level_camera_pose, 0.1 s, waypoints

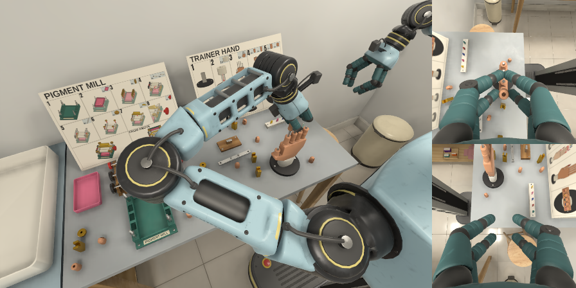R 443 439 579, -46 87 -20, -40 0 92, 26, tips 18 -21 131, 19 21 131, -19 21 131, -19 -21 131. L 217 435 422, 48 85 19, 39 -1 -92, 0, tips 19 7 130, 19 -7 130, -19 -15 131, -19 15 131. Base. Camera 676, -3 79 62, 100 3 0
R611610395454587480460500592026t500500500i500500500m500500500r500500500 L554609355548585519539499408000t500500500i500500500m500500500r500500500 B500500500

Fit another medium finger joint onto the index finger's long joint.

L554612355548585519539499408001t500499500i500503499m500506498r500494498 B500499500
